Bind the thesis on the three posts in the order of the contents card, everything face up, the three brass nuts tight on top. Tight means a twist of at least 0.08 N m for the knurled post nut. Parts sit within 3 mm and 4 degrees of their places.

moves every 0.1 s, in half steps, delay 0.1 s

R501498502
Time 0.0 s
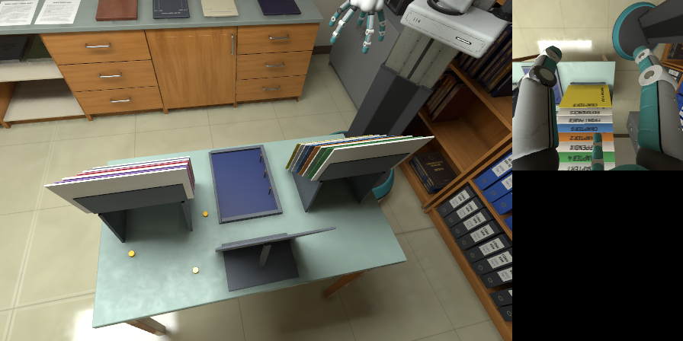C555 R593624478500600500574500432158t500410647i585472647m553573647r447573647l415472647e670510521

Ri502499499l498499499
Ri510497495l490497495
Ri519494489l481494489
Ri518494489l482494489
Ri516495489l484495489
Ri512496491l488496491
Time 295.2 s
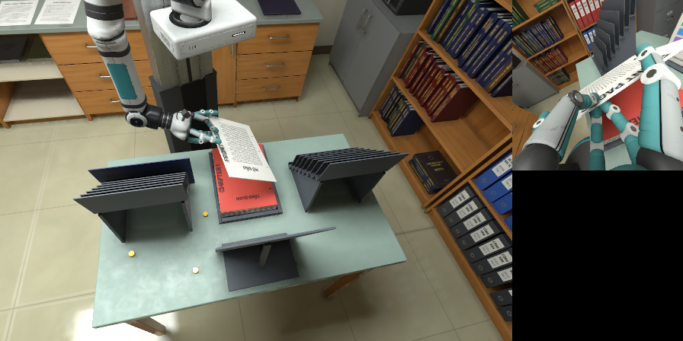C555 R475694418595531500470593478000t500492646i589471645m505506646r494505645l411471645e416576423

R471558501510520484500t501522484
R479540500507514489500t501522484
R492520501504508494500t501522484
Rt501522484
Rt501522484
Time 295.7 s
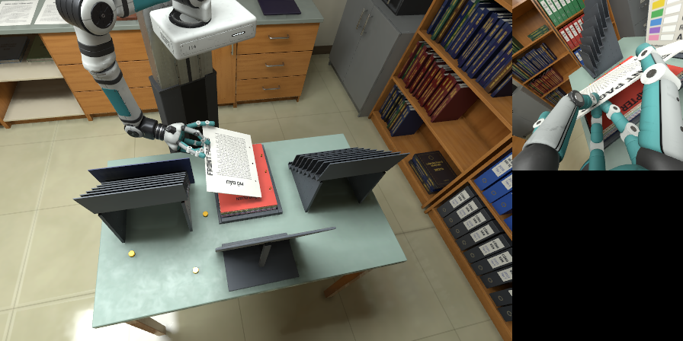C555 R470706418597520488478597489000t500492646i589471645m505506646r494505645l411471645e408591423

Rt501522484
Rt501522484
Rt501522484
R501498504t501522484
R504500505t501522484
Rt501522484
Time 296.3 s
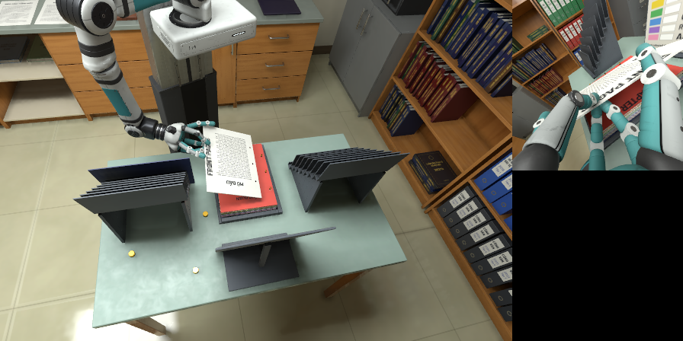C555 R470706418597521488478597489000t500492646i589471645m505506646r494505645l411471645e408591423

R501498502499500498500t501522484
R501498502t501522484
Rt501522484
R508500498497500499500t501522484
R520502491497498499500t501522484
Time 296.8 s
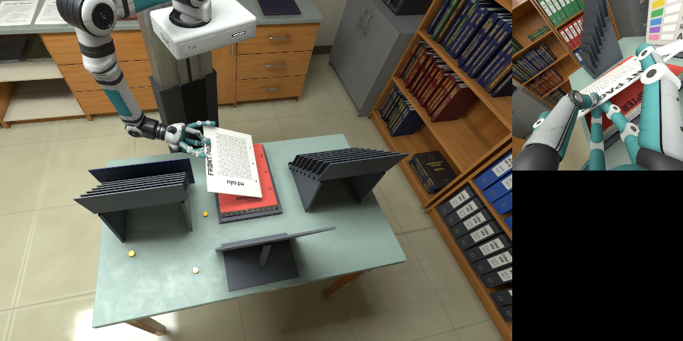C555 R470706418597520488478597489000t500492646i589471645m505506646r494505645l411471645e408592423

R533504485497496499500t501522484
R539504479497496497500t501522484
R537504479495496497500t501522484
R532504483496496499500t501522484
R524502490t501522484
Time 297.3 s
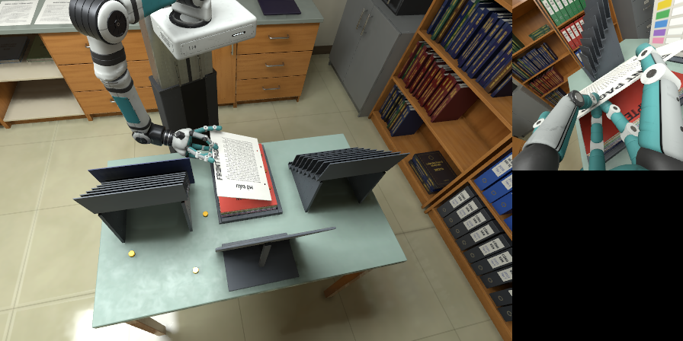C555 R479707413598519491480597485000t500492646i589471645m505506646r494505645l411471645e418594417

R511500496t501522484
R503498501499500498500t501522484
Rt501522484
R499498503t501522484
R499502503t501522484
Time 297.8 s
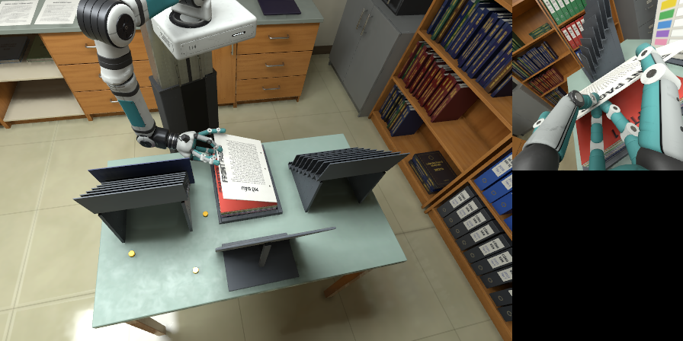C555 R481708412598519492480597485000t500492646i589471645m505506646r494505645l411471645e420594417

R501506504t501522484
R503508503t501522484
R505508503t501522484
R503508503t501522484
R503506503t501522484
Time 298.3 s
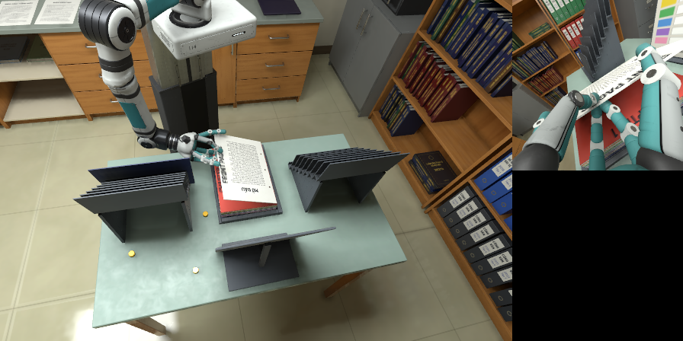C555 R482710412598519492480597485000t500492646i589471645m505506646r494505645l411471645e420596416

R503504501t501522484
R503504501500500500500t501522484
R501506504t501522484
R501506504502500499500t501522484
R501508502t501522484
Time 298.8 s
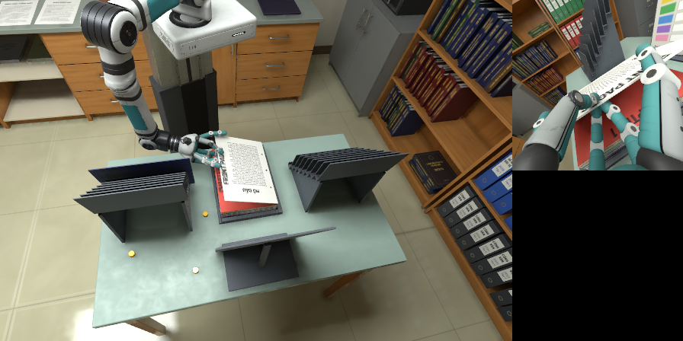C555 R483712412598519492480597485000t500492646i589471645m505506646r494505645l411471645e421599416

R496514501501500502500t501522484
R492520501502500506500t501522484
R492522501504500507500t501522484
R492526501505500509500t501521484
R494532500506502511500t501521485
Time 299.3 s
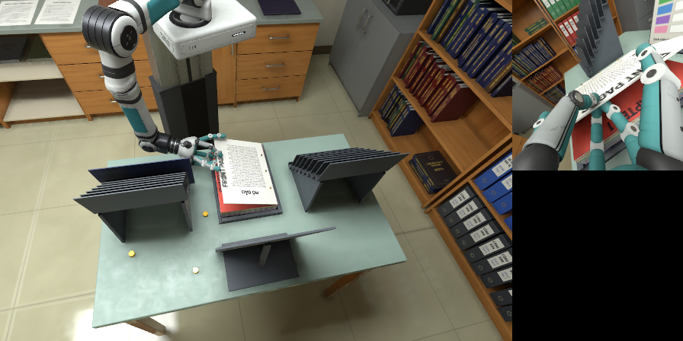C555 R481717412597522492477596488000t500492646i589471645m505505646r494505645l411471645e420601416

R494534500506502513500t501521485
R494530500506502513500
R496520501503502510500t501520485m487484486r512486487
R499510503t501520486r512485487
Rt501520486
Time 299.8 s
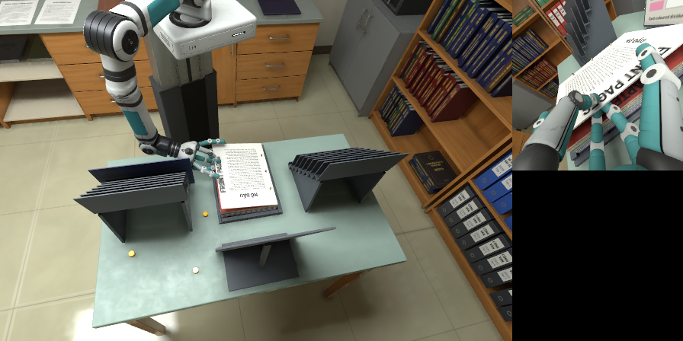C555 R480725411594532493467594493000t500493645i589471645m505506646r494506645l411471645e420603416

Rt501520486m487483485
Rt501519486
R501498502501500504500t501519486r513484486
R501496502502500512500t501519486
R501496502501500516500t501519487m486483485
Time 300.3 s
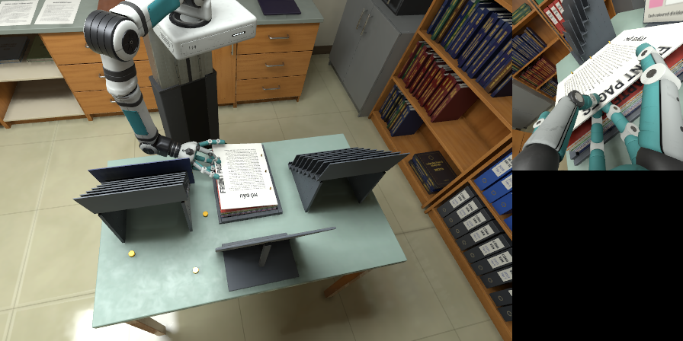C555 R480725411593536493464593494000t500493645i589471645m505506646r495506645l411471645e421601416

R501496502500500519500t501519487
R499498503500500521500t501519487
R499498503501500523500t501519487
R501498502502500520500t501518487m486482484r513483485
R501496502502500518500t501518488
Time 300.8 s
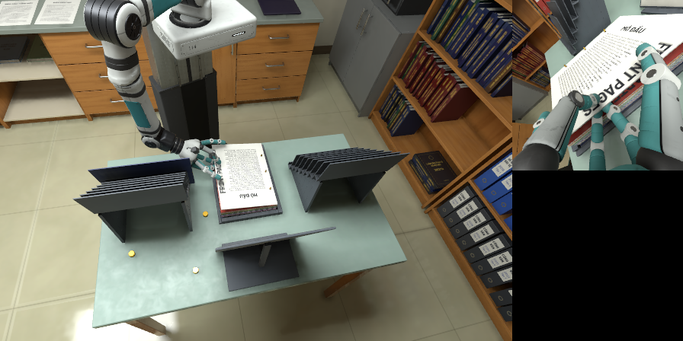C555 R479726411585552494448585495000t500493645i589471645m505507647r494506646l411471645e426591415

R501496502500500513500t501509495m492490493r507491493
R499498503500500506500t500500501m500499500r500499500
Rt500499500m500500499r500500499
Rm500500499r500500499
Rt500499499m500499499
Rt500499500m500500499r500499499
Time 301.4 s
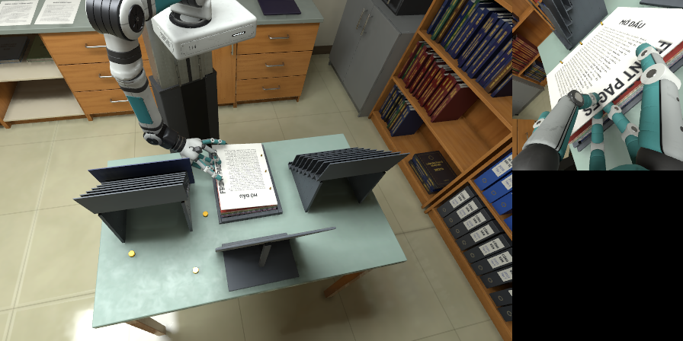C555 R479726411582557494443582496006t500491645i589471645m507509648r493509647l411471645e428588415

Rt500495500i502500499m503503499r498502499l498499499
Rt500491500i512497494m504505498r497505499l488496494
Rt500492501i516495491m504505499r496505500l487496492
Rt500497501i513496492m503504499r497505500l487496492
Rt500500501i512496491r499502501l488496491
Ri509497492r500500501l490497492
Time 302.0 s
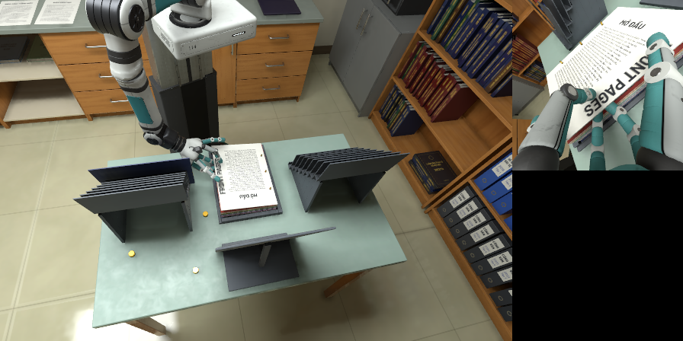C555 R479726411582557494443582496020t500482646i603467638m511515646r489514646l399467638e428588415

Ri507498494r501499501l493498494
hold
R501498502i502499498m499499500l497499498
R492498507m499498500
R477496514m498497500r501499499
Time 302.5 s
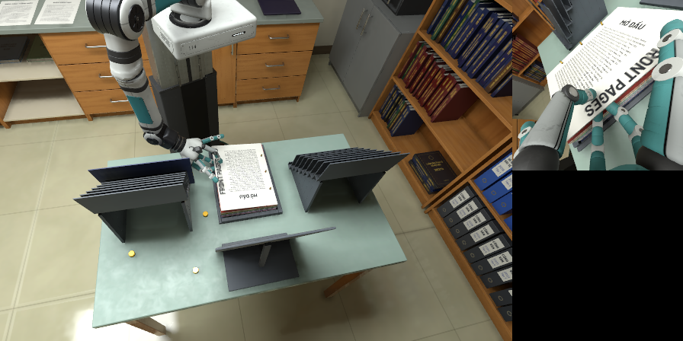C555 R479726412582557494443582496020t500483647i612464630m512516646r490514647l387463629e427588415

R462494519m498497500
R457494522r500499499
R466484519
R482466514l498499498
R489454506495496504500
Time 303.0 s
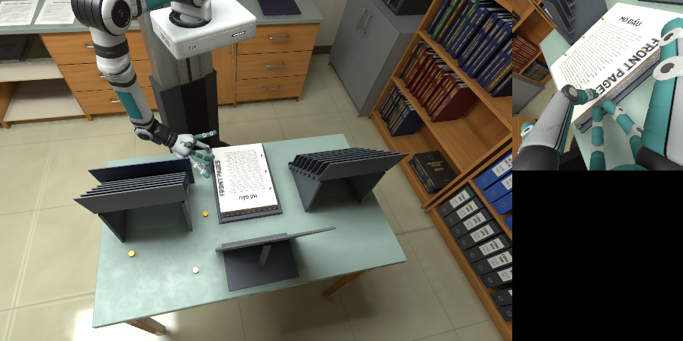C555 R470723416582557493443582496017t500483647i612463629m510513646r490513646l389464631e418584419

R485452499490490509500
R476452491485484513500l500500499
R468448485480478515500
R465446482478476516500
R463446483476476518500
